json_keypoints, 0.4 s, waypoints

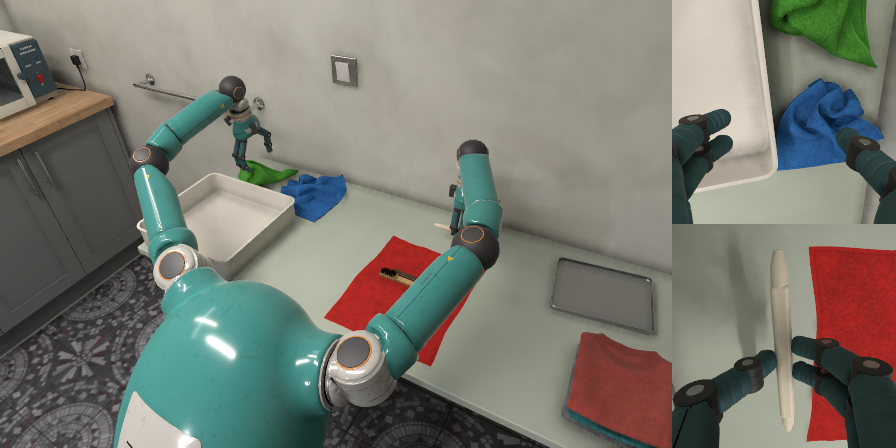R 683 -186 76, 1 0 -100, -100 -5 -1, 9, tips 0 -14 145, 12 13 146, -12 13 146. L 573 440 184, 17 -1 -99, 98 -9 17, 85, tips 0 52 146, 12 -50 147, -12 -50 147. Base. Camera -307 -516 899, 63 48 -61, 57 -82 -6
{"right": {"points": [682.6, -186.4, 195.6, 697.9, -185.6, 75.7, 668.5, -186.9, 75.5], "thumb": [0.0, -13.6, 145.0], "index": [11.5, 12.9, 145.8], "middle": [-11.5, 13.0, 145.9]}, "left": {"points": [552.4, 441.9, 302.1, 624.3, 435.4, 192.8, 521.5, 445.0, 174.8], "thumb": [0.0, 51.7, 145.9], "index": [11.5, -50.2, 146.9], "middle": [-11.5, -50.3, 146.9]}, "base": [0.0, 0.0, 0.000]}

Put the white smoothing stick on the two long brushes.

{"right": {"points": [527.4, -174.0, 185.8, 538.0, -176.1, 65.9, 518.4, -171.9, 65.7], "thumb": [0.0, -4.5, 141.6], "index": [11.5, 6.9, 143.6], "middle": [-11.5, 6.9, 143.6]}, "left": {"points": [552.3, 441.1, 302.4, 624.3, 434.7, 193.2, 521.5, 444.3, 175.2], "thumb": [0.0, 51.8, 146.1], "index": [11.5, -50.6, 146.9], "middle": [-11.5, -50.6, 146.9]}, "base": [0.0, -0.4, 0.000]}
